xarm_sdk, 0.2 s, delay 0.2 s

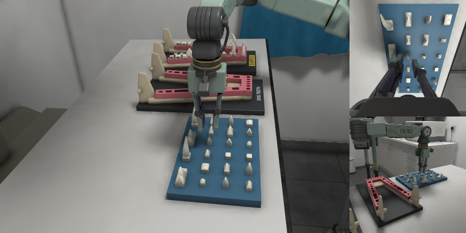R 652 256 90, 0 0 -100, -100 5 0, 21. Camera 599 960 538, 16 -84 -52, -99 -15 -7
arm.set_servo_cartesian([651.9, 255.8, 89.8, 180.0, -0.1, -92.6])
arm.set_gripper_position(151)

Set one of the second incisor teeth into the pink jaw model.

arm.set_servo_cartesian([651.1, 255.4, 66.7, 180.0, -0.1, -92.6])
